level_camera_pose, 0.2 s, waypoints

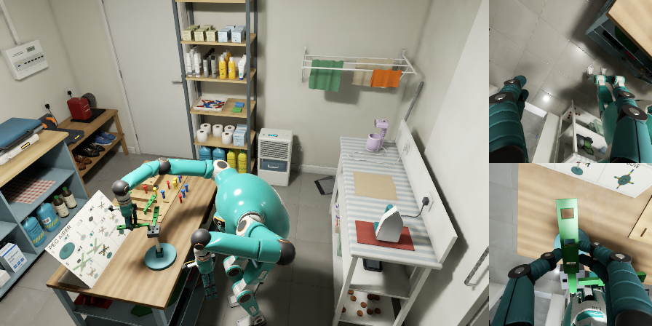R -568 1120 1060, 0 100 -1, -11 1 99, 20, tips 0 -19 145, 12 18 146, -12 18 146. L -165 1071 722, 0 100 0, -35 0 94, 126, tips 0 75 145, 12 -74 147, -12 -74 147. Base. Camera 2201, -1 58 81, 100 2 0
R358780515500600499489501599020t500500500i500500500m500500500 L459768431500600500465500594126t500500500i500500500m500500500 B500500500

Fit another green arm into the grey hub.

R358781515500600498489502599005t500514494i500489496m500489496 L459768430
